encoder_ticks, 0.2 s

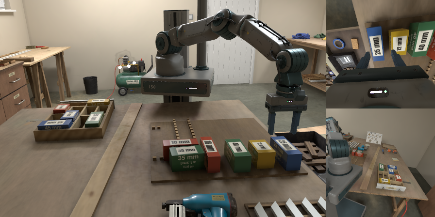R joints -53 71 -28 45 28 70 17, 574 481 115, 0 0 -100, 26 -97 0, 63. Torso joints 588. Base. Camera 1437 308 485, -91 -23 -34, -24 97 -3
1443,2853,1726,2558,2372,2839,2244,63,588,0,0,2048

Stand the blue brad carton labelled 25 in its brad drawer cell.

1439,2847,1726,2571,2372,2833,2242,63,588,19,0,2067
